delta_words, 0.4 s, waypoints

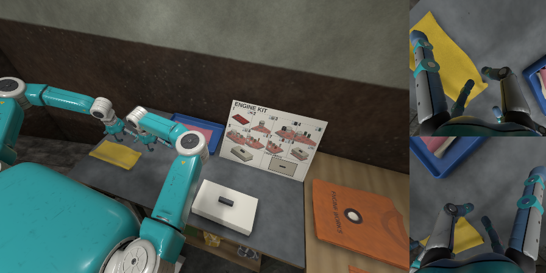R -231 694 592, 7 98 17, -19 18 -96, 23, tips 0 -18 123, 95 0 109, 0 18 123, -95 0 110. L -398 696 651, 7 98 18, 19 -19 96, 23, tips 0 18 123, 94 0 110, 0 -18 123, -95 0 110. Base. Camera 782, 2 72 69, 100 -3 0

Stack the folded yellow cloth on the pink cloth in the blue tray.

R left 129 down 35 near 65 tipnear 9 tipleft 3 close 1t500500500i501500499m500500500r499500499 L left 126 down 35 near 63 tipnear 9 tipleft 3 close 1t500500500i503500498m500500500r499500499 B500500500
